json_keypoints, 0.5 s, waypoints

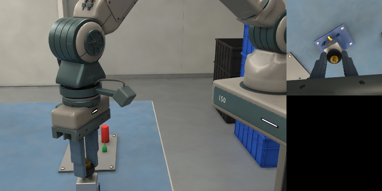R 639 184 97, 0 0 -100, 71 71 0, 29. Camera 733 704 395, -35 -88 -31, -93 37 0
{"arm": {"points": [638.9, 184.3, 217.2, 621.1, 167.0, 97.2, 655.9, 201.7, 97.1]}}

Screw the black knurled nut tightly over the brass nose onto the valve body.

{"arm": {"points": [639.6, 184.7, 216.4, 629.6, 187.8, 96.4, 648.3, 180.9, 96.3]}}
